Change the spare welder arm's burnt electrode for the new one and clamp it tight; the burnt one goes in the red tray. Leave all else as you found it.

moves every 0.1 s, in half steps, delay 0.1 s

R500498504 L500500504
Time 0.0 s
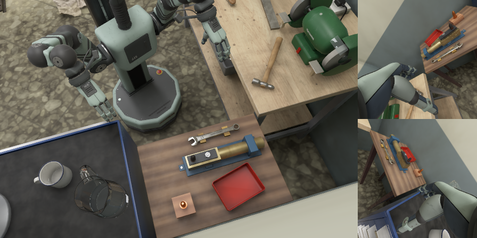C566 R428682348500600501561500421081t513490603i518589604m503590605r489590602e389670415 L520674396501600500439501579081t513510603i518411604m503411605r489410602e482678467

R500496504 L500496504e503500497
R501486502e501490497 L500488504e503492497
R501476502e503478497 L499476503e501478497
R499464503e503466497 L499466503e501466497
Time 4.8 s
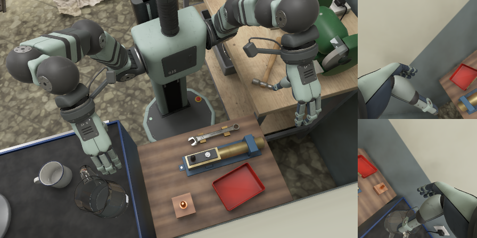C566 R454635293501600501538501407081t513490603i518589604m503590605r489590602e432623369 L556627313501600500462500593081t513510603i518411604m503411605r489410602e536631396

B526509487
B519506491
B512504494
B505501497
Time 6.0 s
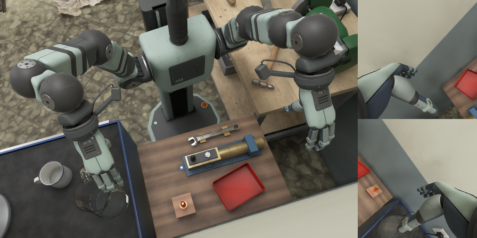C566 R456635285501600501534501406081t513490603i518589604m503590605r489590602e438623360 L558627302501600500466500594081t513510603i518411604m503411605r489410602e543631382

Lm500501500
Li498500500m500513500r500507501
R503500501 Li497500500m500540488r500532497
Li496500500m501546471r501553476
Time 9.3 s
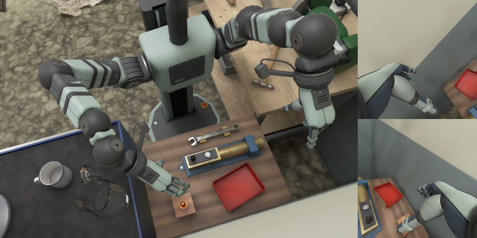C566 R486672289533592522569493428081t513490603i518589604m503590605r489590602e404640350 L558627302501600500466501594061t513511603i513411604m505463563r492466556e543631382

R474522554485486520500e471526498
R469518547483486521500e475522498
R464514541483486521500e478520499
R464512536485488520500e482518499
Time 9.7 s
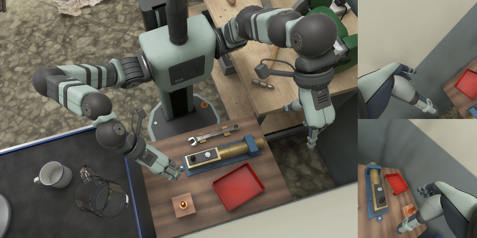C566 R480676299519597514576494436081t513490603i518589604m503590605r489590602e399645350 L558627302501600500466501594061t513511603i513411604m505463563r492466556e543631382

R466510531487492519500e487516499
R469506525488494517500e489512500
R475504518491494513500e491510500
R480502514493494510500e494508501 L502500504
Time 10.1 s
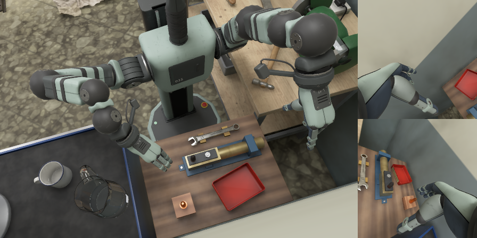C566 R471679305504600503582498442081t513490603i518589604m503590605r489590602e394649351 L558627302501600500466500594061t513511603i513411604m505463563r492466556e543631382

R487502510496498506500e496504500
R496500506497500503500e499502498
Re502500499
hold
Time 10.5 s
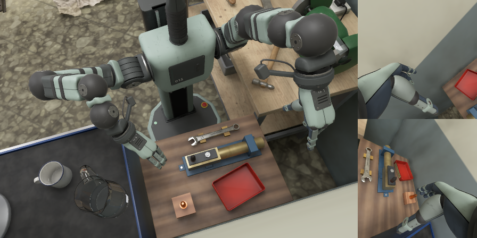C566 R468680306500600500582500443081t513490603i518589604m503590605r489590602e393650351 L558627302501600500466501594061t513511603i513411604m505463563r492466556e543631382

hold
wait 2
R502498504
R502496505
R503496507
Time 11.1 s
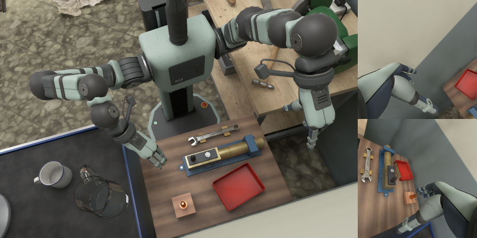C566 R468680306500600500583500444081t513490603i518589604m503590605r489590602e393650351 L558627302501600500466501594061t513511603i513411604m505463563r492466556e543631382

R502498505
hold
hold
R502522504t500502501i500498501m500498500r500498500 L488522508500508500500t500498501i500502501
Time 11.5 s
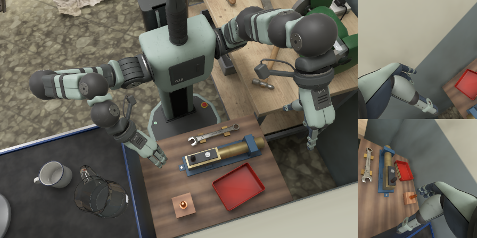C566 R468679306500600500583500444081t513490603i518589604m503590605r489590602e394650351 L558627302501600500466501594061t513511603i513411604m505463563r492466556e543631382

R502546504t500505501i500495501m500494500r500495500 L474546512500516500500t500495501i500505501
R500554504t500508501i500492501m500491500r500492500 L464552518500518500500t500492501i500508501e491466559
R500564504t500510500i500490500m500490500r500490500 L459562516500520500500t500489501i500509501e509474549
R501580502t500511500i500490500m500490500r500489500 L452578515500526500500t500490500i500508499e525478550
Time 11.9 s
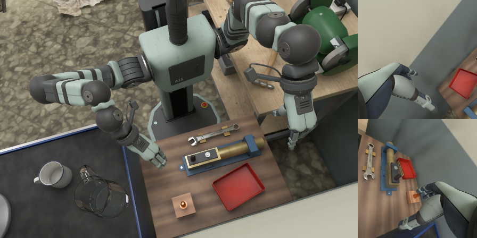C566 R468689307500600500583500444073t513496605i518582606m503582605r490583602e391654350 L552636304501600500477500597051t513505604i513420607m505463563r492466556e541625392

R503562501t500511500i500490500m500489500r500489500 L448586517500530500500
R503526503i500496500m500498500r500494500 L446588520500530500500t500495499
Rt500501500i500501500m500499500r500499500 L445586523500530500500t500493500i500503499
Rt500502500i500499500m500498500r500499500 L444586521501530502500t500490500i500507500
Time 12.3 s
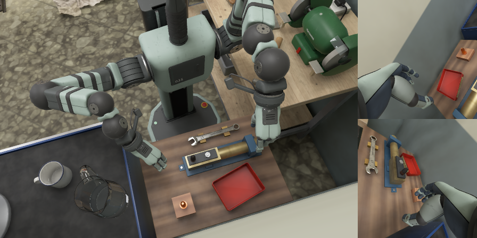C566 R468699306500600500582500443052t513508605i518572605m503573605r490572602e388659348 L540655306501600500498500600038t513495605i513427605m505463563r492466556e548621403

Rt500510500i500494500r500498500 L445588518501530502500t500490500i500510500
Rt500499500i500501500m500499500r500499500 L447588518501530502500t500490500i500511500
Rt500499500i500499500m500498500r500498500 L447586518500530500500t500499500i500502500
Rt500497500m500498500 L445588518500530500500t501486497i501514497m500500498r500500498
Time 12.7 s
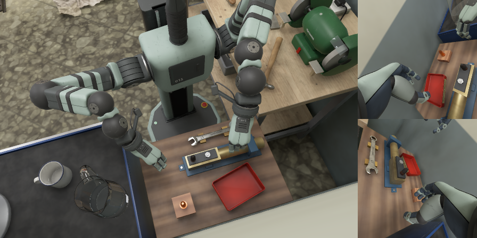C566 R468699306500600500582500443048t513511605i518571606m503571605r490571602e388659348 L527674310501600500521500598020t513483605i513438605m505463563r492466556e554621404

Ri500498500 L447584518501530502500t499500500i499502500m500500499r500500499
L449584519501530502500t499498500i499502500
L460578514501522502500t501491498i501508498
L474568512500514500500t500501500i500499500
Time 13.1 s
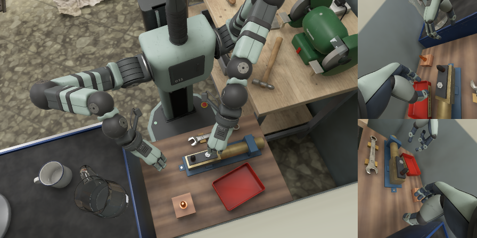C566 R468699306500600500582500443048t513509605i518569606m503569605r490570602e388659348 L516693313500600500542500591014t513480604i513443605m505463562r492466555e555623398

L490558507t500502501m500500501r500500501
L498552505
L502536504
hold
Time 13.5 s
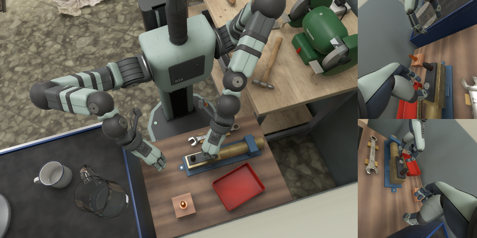C566 R468699306500600500582500443047t513509605i518569606m503569605r490569602e388659348 L513706313501600500545500589015t513480605i513442605m505463562r492466555e555626393

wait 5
L502498504
hold
L502498504
hold
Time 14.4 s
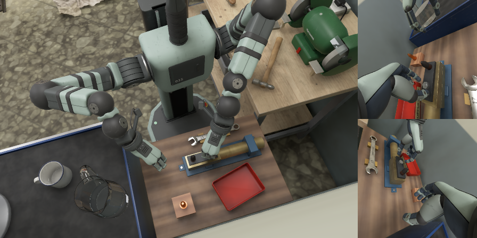C566 R468699306500600500582500443047t513509605i518569606m503569605r490569602e388659348 L513706313500600500545500589015t513480605i513442605m505463563r492466556e555626392

hold
L492512501
L477530504
L482530515500502500500
L503514527
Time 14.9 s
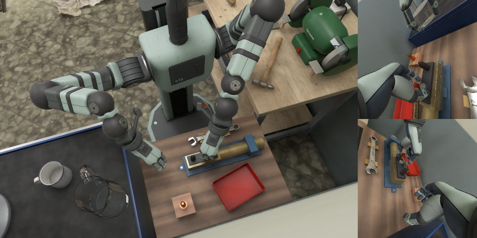C566 R468699306500600500582500443047t513509605i518569606m503569605r490569602e388659348 L511710313500600500545500589015t513480605i513442605m505463563r492466556e554627390

L522500519
L531498497
L535500486
L545502482i499502500
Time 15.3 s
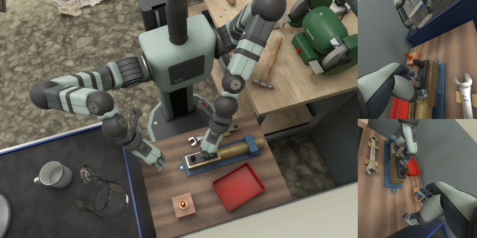C566 R468699307500600500582500443047t513509605i518569606m503569605r490569602e388659348 L513711316500600500547500588016t513480605i514440605m505463563r492466556e556627391

L527506468
L493508450i499505500
L467500462i499502500
L462496499i499500500
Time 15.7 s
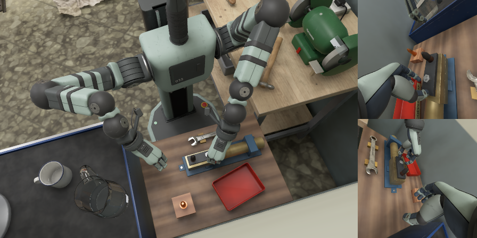C566 R469699306499600500583500443047t513509605i518569606m503569605r490569602e389659348 L517712308500600500546500589015t513480605i513442605m505463563r492466556e556629387

L465496520i500499500
L462496524
L480498538t509496500
L508500558t512492499
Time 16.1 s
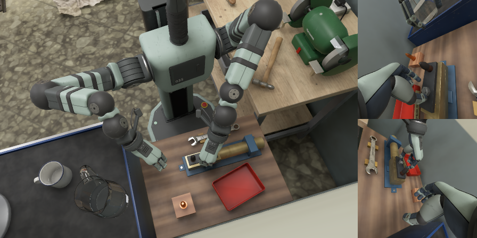C566 R469699306500600500583500444047t513509605i518569606m503569605r490569602e388659348 L510711309501600500546500589021t504486605i512442605m505463563r492466556e552629386

L532500541t505495499
L537498505t500499500
L538498487
L545500482500498500500
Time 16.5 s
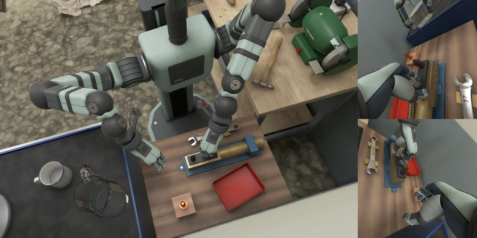C566 R468699307500600500582500443047t513509605i518569606m503569605r490569602e388659348 L513711316500600500547500588014t514478604i513440606m505463563r492466556e556627391

L528506470t499501500i499504499
L490506449i499504500
L466500463i500502500
L462498499i500501500
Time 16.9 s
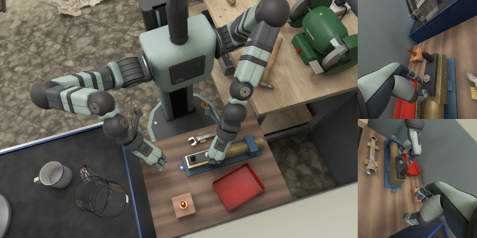C566 R469699306499600500583500443047t513509605i518569606m503569605r490569602e389659348 L517711308500600500546500589014t513479604i512442605m505463563r492466556e556629387

L465496520i501500500
L462496524i500499500
L481498540t510498501
L507502560t513494501
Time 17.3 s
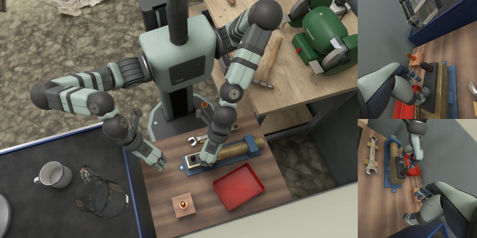C566 R469699306500600500583500444047t513509605i518569606m503569605r490569602e388659348 L510711309500600500546500589019t503484604i513442605m505463563r492466556e552629386

L532502541t506497500
L538498507t500499500
L538498487t498500500
L546500481
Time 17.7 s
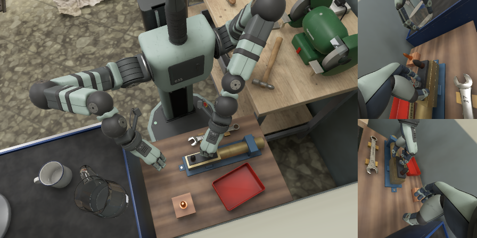C566 R468699307500600500582500443047t513509605i518569606m503569605r490569602e388659348 L512711316500600500547500588015t515479605i514441606m505463563r492466556e556627391

L529502467i499506499
L493502450i499507499
L466498465i500503500
L462498499i500501500
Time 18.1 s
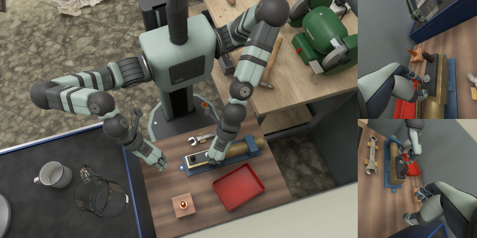C566 R469699306499600500583500444047t513509605i518569606m503569605r490569602e389659348 L517711308500600500546500589014t513479605i513442605m505463563r492466556e556629387

L464498518i500499500
L462498524
L481498540t510497500e501492513
L507500558t513493500e526486532
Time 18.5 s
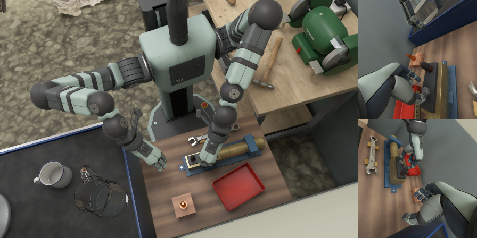C566 R469699306500600500583500444047t513509605i518569606m503569605r490569602e388659348 L510711309501600500546500589020t503485604i513442605m505463563r492466556e552629386

L532500541
L538498507t500499500
L540498486
L545500482i499502500
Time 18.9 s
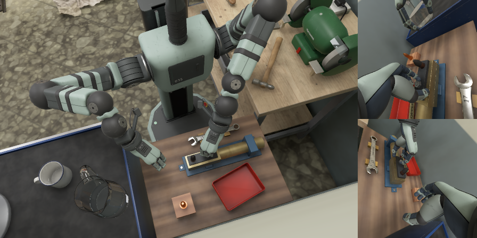C566 R468699307500600500582500443047t513509605i518569606m503569605r490569602e388659348 L513711316500600500547501588015t515479604i513440605m505463563r492466556e557627391

L525506469i499505500
L489506450
L466500463
L462498499i500500499
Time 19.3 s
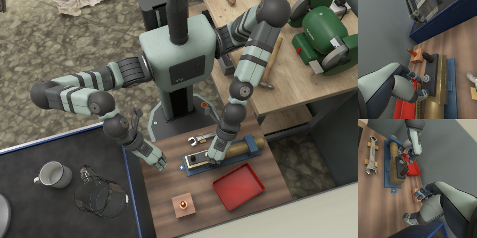C566 R469699306499600500583500443047t513509605i518569606m503569605r490569602e389659348 L517711308500600500546500589014t513479604i513442606m505463563r492466556e557630387

L465496520i500499500
L464496523i500499500
L480496538t510498500
L505500559t514494501
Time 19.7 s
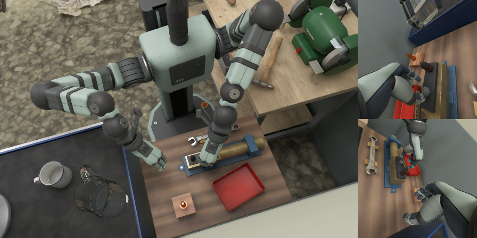C566 R469699306500600500583500444047t513509605i518569606m503569605r490569602e388659348 L511711309500600500546500589020t502484604i513442605m505463563r492466556e553629386

L531502543
L538498507t501499500
L540498486t498500500
L545500482
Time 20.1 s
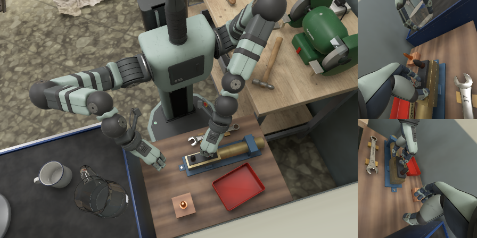C566 R468699307500600500582500443047t513509605i518569606m503569605r490569602e388659348 L513711316500600500547500588014t515479605i514441606m505463563r492466556e557627391

L536504477i498504499
L506506475t499500500i499503500
L488498479
hold
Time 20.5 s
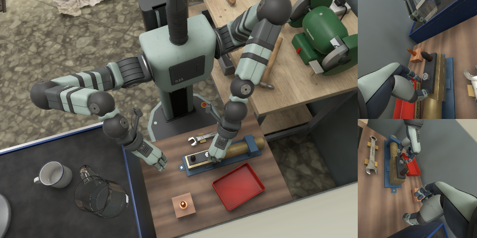C566 R469699306499600500583500443047t513509605i518569606m503569605r490569602e389659348 L518711311500600500546500589014t513479605i513442605m505463563r492466556e558629389

hold
hold
hold
hold
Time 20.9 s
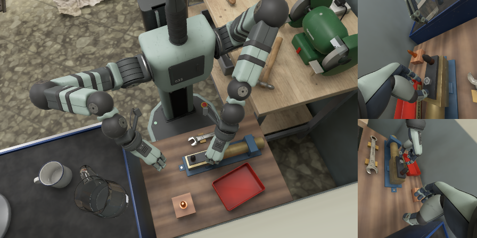C566 R468699306500600500582500443047t513509605i518569606m503569605r490569602e388659348 L517710310500600500546500589014t513479605i513442606m505463563r492466556e557629388

L488500508
L472502517
L468502521
L472500521
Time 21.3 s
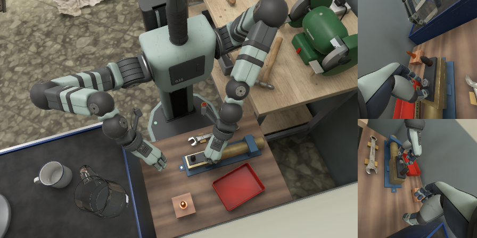C566 R468699306500600500582500443047t513509605i518569606m503569605r490569602e388659348 L514711311500600500546500589014t513479605i513442606m505463563r492466556e556628388

L493500527
L512500532
L526500514
L532500492
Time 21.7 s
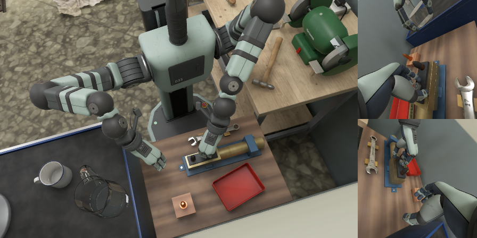C566 R468699306500600500582500443047t513509605i518569606m503569605r490569602e388659348 L512711316500600500546500589014t513479605i513442606m505463563r492466556e555627391

L539500480
L548500474i499500499
L529502456i497505499
L488500448i499507499
